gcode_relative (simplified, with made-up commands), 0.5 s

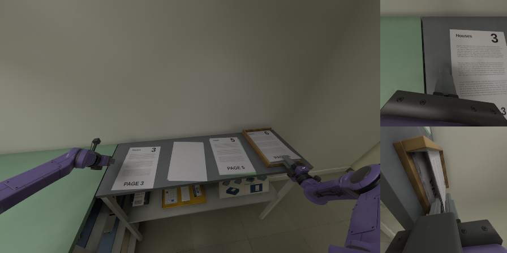R 541 -640 911, 99 -8 -7, 7 0 100, 13. L 654 355 930, 55 -15 -82, -27 -96 0, 0. Base. Camera 137 -13 1510, 80 -12 -59, -15 -99 0

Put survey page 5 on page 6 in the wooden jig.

T1 G91 G1 X-21.9 Y0.4 Z-0.1
